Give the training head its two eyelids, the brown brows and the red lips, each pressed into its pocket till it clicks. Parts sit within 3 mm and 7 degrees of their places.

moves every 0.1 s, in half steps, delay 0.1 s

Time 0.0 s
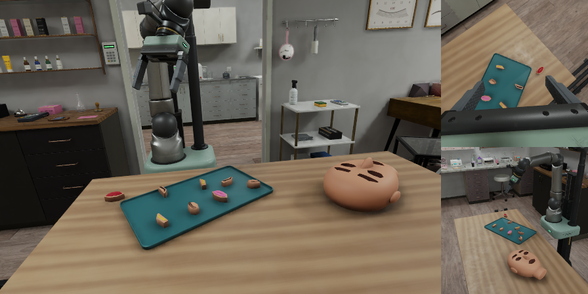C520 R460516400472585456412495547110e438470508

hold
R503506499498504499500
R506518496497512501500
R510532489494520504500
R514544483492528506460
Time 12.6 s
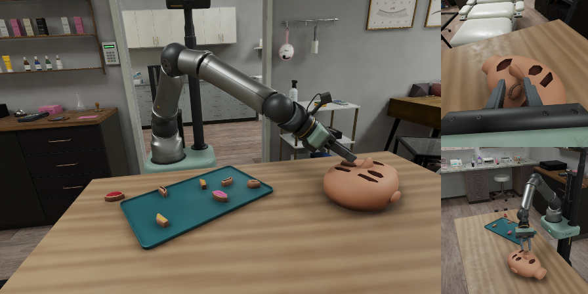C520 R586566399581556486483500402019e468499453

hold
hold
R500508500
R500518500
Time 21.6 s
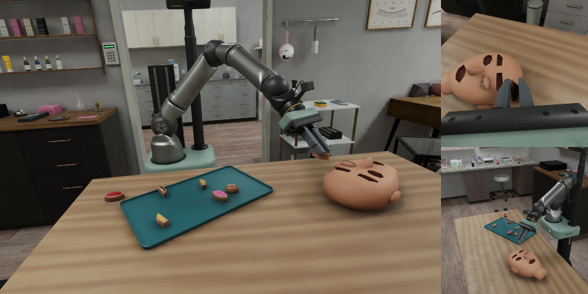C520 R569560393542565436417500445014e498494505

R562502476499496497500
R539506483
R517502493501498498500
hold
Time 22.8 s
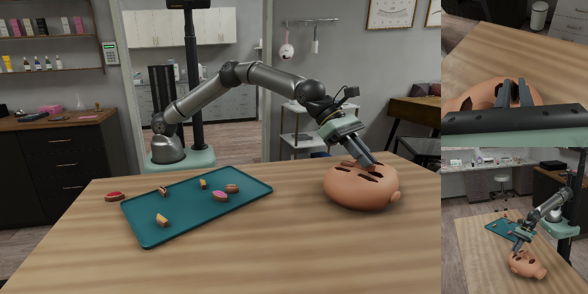C520 R588564379543564437418500443014e513514492

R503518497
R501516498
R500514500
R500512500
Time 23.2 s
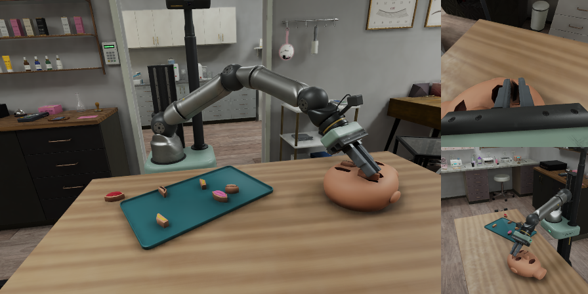C520 R589568377544564437418500443014e515517490

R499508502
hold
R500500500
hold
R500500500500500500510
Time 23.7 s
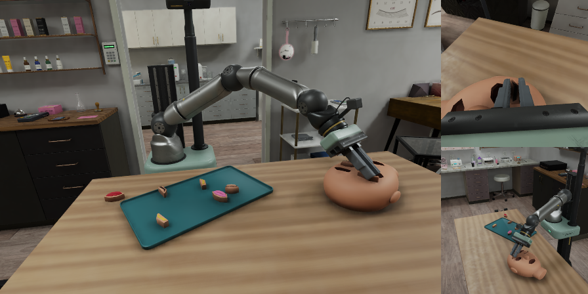C520 R589570378544564437418500443014e515518490

R500500500500500500505
hold
hold
R500498500
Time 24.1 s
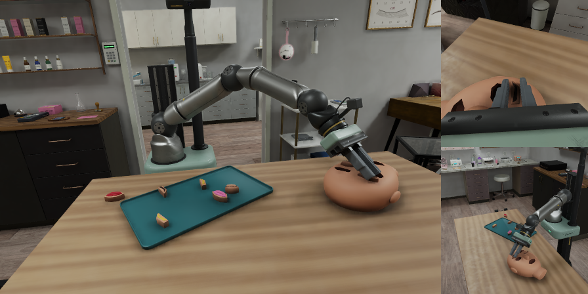C520 R589570378544564437418500443019e515518489

R500490500
R499484502
R496486507
R493492510
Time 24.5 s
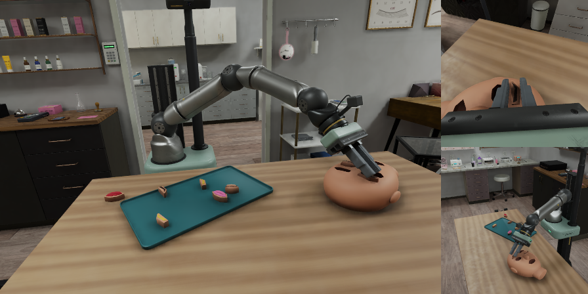C520 R589567378544564437418500443019e514516490

R495496509
hold
hold
R500500500500500500481
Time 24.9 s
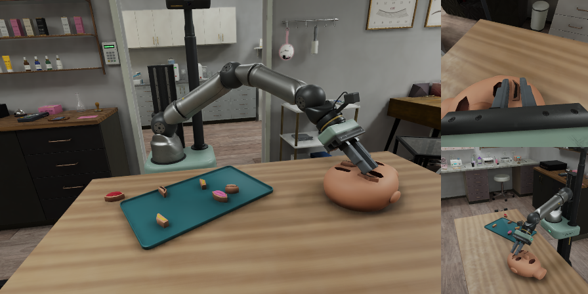C520 R588567379544564437418500443019e514515492

hold
hold
hold
R500502500
R500508500
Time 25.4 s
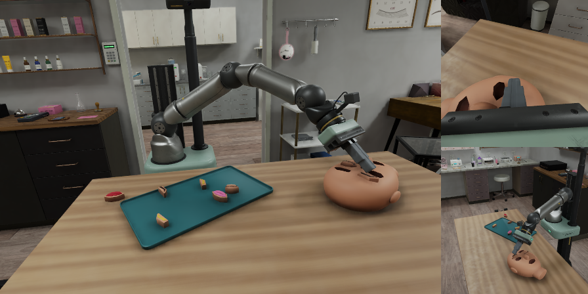C520 R588567379544564437418500443000e514515492

R500514500
R501518498
R500520500
R500530500
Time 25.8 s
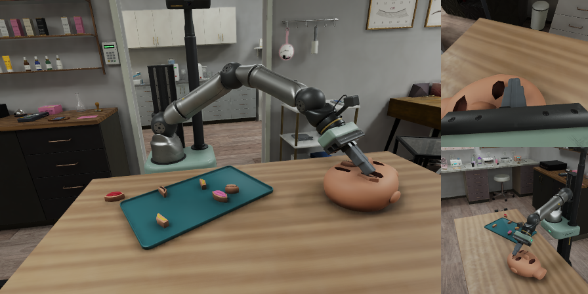C520 R588568379544564437418500443000e514516491

R500542500501500503500
R501550498
R501560498
hold
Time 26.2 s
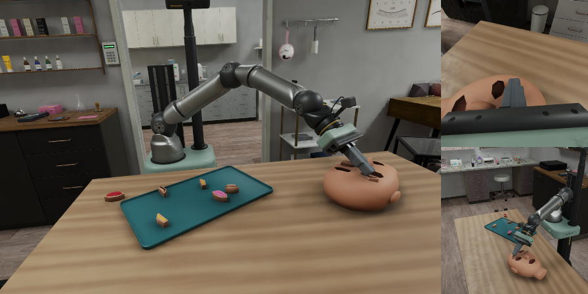C520 R588569379545560434418500443000e514515492

R501562498
hold
hold
R501524498
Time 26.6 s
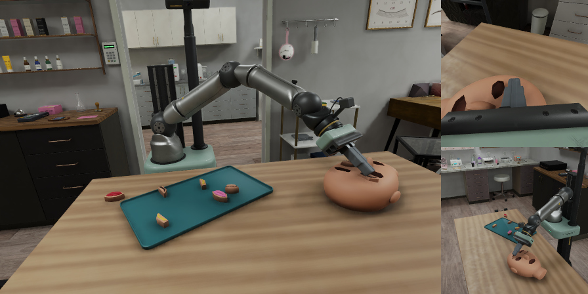C520 R588569379546559434418500443000e514515492

R498492499
R485478500506496506500
R464470501501492503500
R435478506502488501500
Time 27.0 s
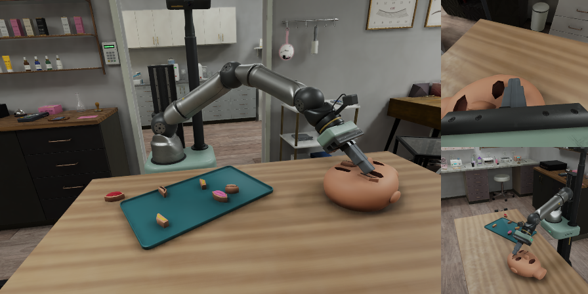C520 R587567379545563437418500442000e513514492

R414486512502484501500
R401492512501482498500
R399498514501480498540
R396500515500478500500
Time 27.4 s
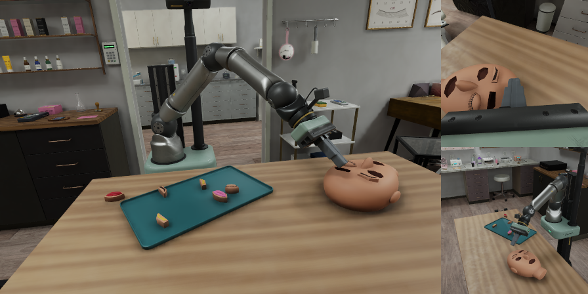C520 R569563381552563442425500434000e495495488

R396502515499478502500
R398502515500478500500
R398504515500478500500
R397506513500478500500
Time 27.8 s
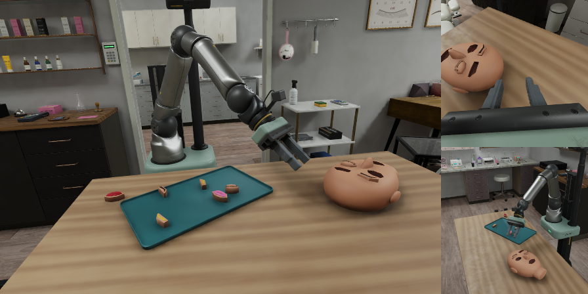C520 R547563385560563451437500423040e470482481

R397508513500478500500
R395510512500478500500
R397510513500478500500e468490500
R397510513500478500500
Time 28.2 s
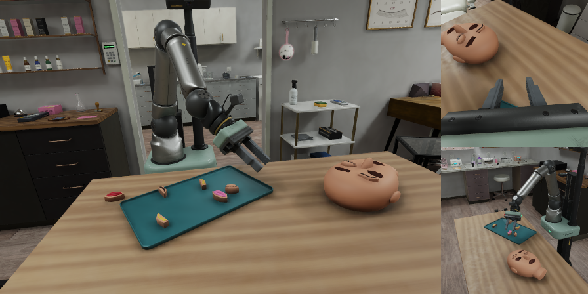C520 R521565388569562462452500412040e455477482

R395510512500478500500
R393510512500478500500
R397510513500478500500
R397510513502478501500
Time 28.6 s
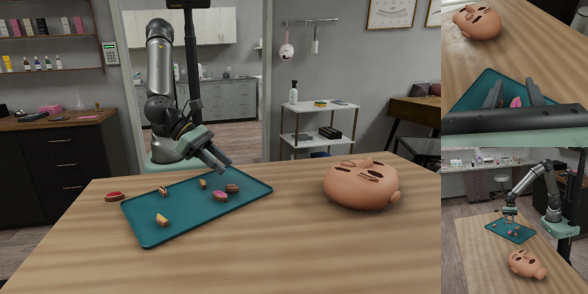C520 R500566391574561472465499406040e450477480

R395512512502478501500
R395512512501480498500
R395512512501480498500
R395514514500478500500
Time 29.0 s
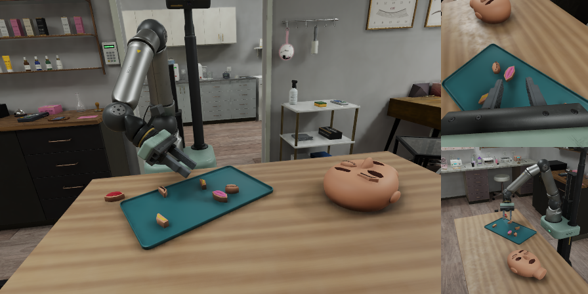C520 R477568394578561484480500402040e444478475

R397514513500478500500
R395514512500480500500e477526453
R395514512500480500500
R396516515500478500500
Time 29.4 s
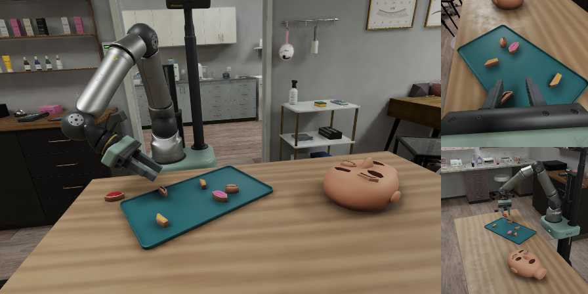C520 R451572397579561498498499400040e437484463

R396518515503478499500
R401520512503480499500
R408520510500482500500
R432518508500486500500
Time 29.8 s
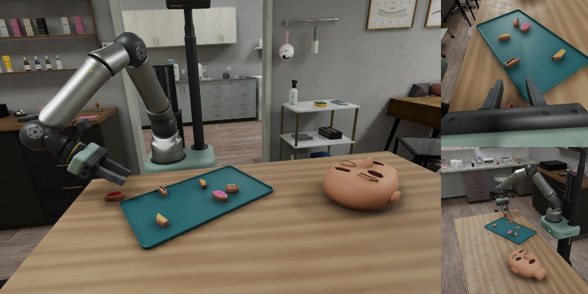C520 R431575400579560510512500401040e430490455

R458516505500490500500
R482510503
R494504500
R500502500
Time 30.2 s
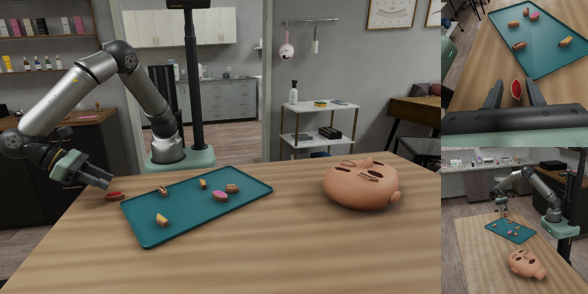C520 R420578401578560516520500402040e425495450

hold
R500502500500500500494
R500518500
R501536498
